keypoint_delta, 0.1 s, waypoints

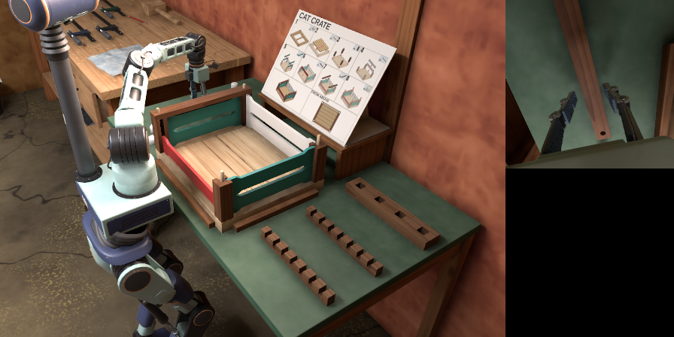R -231 943 1794, 0 100 0, 64 0 -77, 63. Base. Camera 1001, 0 58 81, 100 0 0

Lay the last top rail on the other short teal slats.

R500516499502501501500501499 B500500500
